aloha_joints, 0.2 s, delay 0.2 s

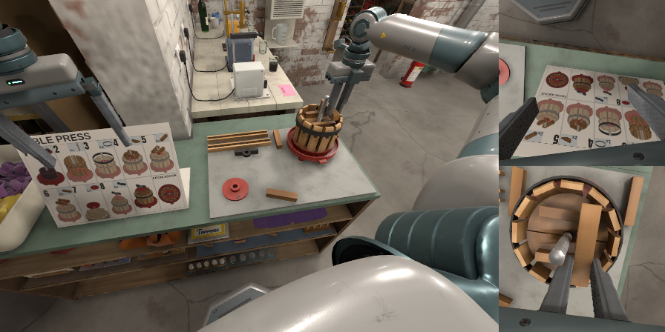R joints 115 76 -110 95 -84 94 34, 527 -578 212, 0 0 -100, -28 -96 0, 24. L joints 112 35 -88 111 -68 97 -103, 520 143 334, 0 0 -100, 0 100 0, 128. Torso joints 668. Base. Camera 125 -36 609, 58 -28 -76, -44 -90 0
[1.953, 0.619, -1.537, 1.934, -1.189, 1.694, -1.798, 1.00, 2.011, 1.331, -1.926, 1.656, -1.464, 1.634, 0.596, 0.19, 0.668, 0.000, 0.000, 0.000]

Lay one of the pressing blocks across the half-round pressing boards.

[1.952, 0.619, -1.537, 1.934, -1.189, 1.694, -1.798, 1.00, 2.007, 1.333, -1.926, 1.660, -1.465, 1.629, 0.597, 0.00, 0.668, 0.000, 0.000, 0.000]
